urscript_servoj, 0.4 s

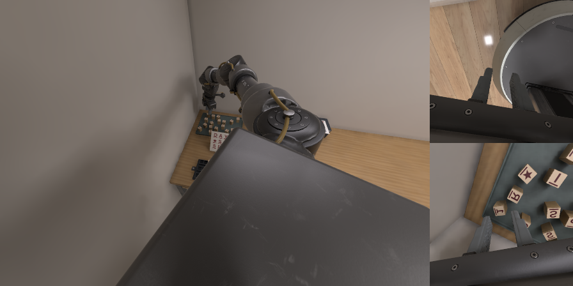R joints 77 54 -118 41 -46 17 31, 540 -698 921, 18 -11 -98, -83 51 -21, 33. L joints 7 11 -120 31 -1 -17 120, 73 254 480, 0 0 -100, 0 -100 0, 30. Torso joints 883. Base. Head -58 53. Camera 90 -63 1571, 32 -51 -80, -85 -53 0
servoj([1.3470, 0.9499, -2.0646, 0.7144, -0.7974, 0.2950, 0.5344]) # right
rq_move(179) # right
servoj([0.1275, 0.1971, -2.0982, 0.5340, -0.0184, -0.3010, 2.0913]) # left
rq_move(185) # left
set_torso([0.883])
set_base([0.000, 0.000, 0.0000])
set_head([-1.0104, 0.9189])

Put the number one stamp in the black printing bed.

servoj([1.2933, 0.8730, -2.0965, 0.5425, -0.7671, 0.4038, 0.5161]) # right
servoj([0.1279, 0.1973, -2.0981, 0.5350, -0.0188, -0.3016, 2.0913]) # left
set_base([0.000, 0.000, -0.0001])
